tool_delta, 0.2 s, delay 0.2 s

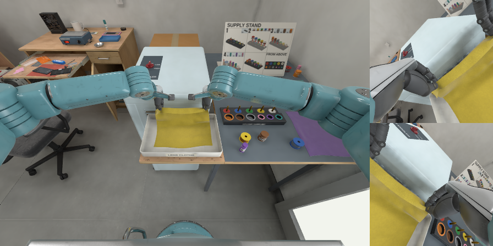R 90 415 429, 0 100 0, 1 0 100, 0, tips 16 46 122, 23 54 125, 4 53 124. L -108 415 430, 0 100 0, -1 0 -100, 0, tips 18 -44 122, 23 -55 126, 4 -49 123. Base. Head 0 50. Camera 520, 0 77 64, 100 0 0

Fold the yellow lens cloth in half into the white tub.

R500492500t502517492i497485493m501494497 L501508500499500500500t500482492i497517492m500504498 B500500500 E499500
